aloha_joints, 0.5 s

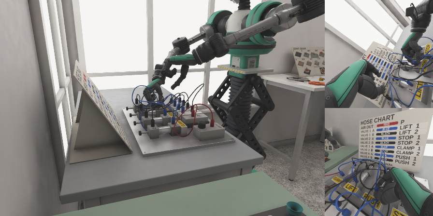R joints 68 4 -93 57 -113 19 -115, 561 192 70, -14 68 -72, 98 18 -1, 4, tips 14 32 124, 16 57 126, 6 45 68, -10 42 60, -21 40 54. L joints -50 108 30 97 -23 12 104, 560 344 195, 41 -8 -91, -71 59 -37, 14, tips 15 -26 124, 15 -68 125, 7 -43 74, -10 -40 66, -22 -39 60. Torso joints 350. Base. Camera 825 1113 365, -28 -91 -31, -95 30 0
[-0.877, 1.883, 0.527, 1.695, -0.401, 0.207, 1.808, 0.15, 0.015, -0.026, 0.124, 0.015, -0.068, 0.125, 0.007, -0.043, 0.074, -0.010, -0.040, 0.066, -0.022, -0.039, 0.060, 1.194, 0.071, -1.627, 0.987, -1.968, 0.331, -2.009, 0.04, 0.014, 0.032, 0.124, 0.016, 0.057, 0.126, 0.006, 0.045, 0.068, -0.010, 0.042, 0.060, -0.021, 0.040, 0.054, 0.350, 0.000, 0.000, 0.000]

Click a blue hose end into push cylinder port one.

[-0.877, 1.882, 0.527, 1.696, -0.401, 0.207, 1.808, 0.15, 0.015, -0.026, 0.124, 0.015, -0.068, 0.126, 0.007, -0.043, 0.074, -0.010, -0.040, 0.066, -0.021, -0.039, 0.060, 1.250, 0.193, -1.607, 1.139, -1.958, 0.384, -1.988, 0.18, 0.015, 0.024, 0.124, 0.015, 0.068, 0.125, 0.006, 0.044, 0.073, -0.010, 0.041, 0.064, -0.021, 0.040, 0.058, 0.350, 0.000, 0.000, 0.000]
